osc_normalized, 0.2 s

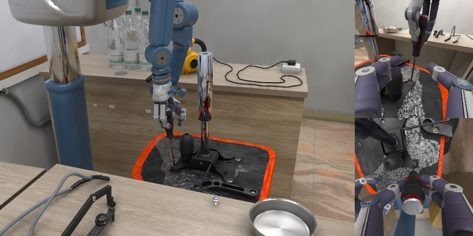R 417 -158 831, 9 6 -99, -8 -99 -6, 25, tips 0 -24 145, 12 18 146, -12 18 146. L 392 -70 791, 40 -91 -13, -91 -41 0, 50, tips 0 34 145, 12 -33 147, -12 -33 147. Camera 831 -1193 1364, -31 85 -42, 94 34 -2

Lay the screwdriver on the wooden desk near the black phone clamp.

[0.003, 0.001, -0.001, 0.057, 0.044, -0.647, 0.84, 0.000, 0.000, 0.000, 0.000, 0.000, 0.000, 0.000, 0.000, 0.000, 0.000, 0.000, 0.000, 0.000, 0.000, 0.000, 0.21, 0.000, 0.000, 0.000, 0.000, 0.000, 0.000, 0.000, 0.000, 0.000]
